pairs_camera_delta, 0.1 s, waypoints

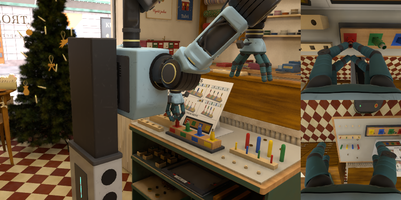R 364 -89 955, -1 97 23, -61 -19 77, 112, tips 19 -66 131, 19 66 131, -19 66 131, -19 -66 131. L 123 92 1306, 0 97 24, 61 19 -77, 6, tips 18 10 130, 19 -12 130, -19 -7 129, -19 7 129. Base. Camera 481, 1 -97 -23

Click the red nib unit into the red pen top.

R: position x=+1 y=+0 z=+3 rotation rx=-0.1 ry=+0.0 rz=+0.0 | L: position x=-1 y=+12 z=+4 rotation rx=-0.7 ry=-0.1 rz=+0.9 grip=-6 thumb thumb_x=+0 thumb_y=-4 thumb_z=-1 index index_x=+0 index_y=+7 index_z=-2 middle middle_x=+0 middle_y=+1 middle_z=+0 ring ring_x=+0 ring_y=-1 ring_z=+0 | base forward=+0 left=+0 turn_left=+0.0
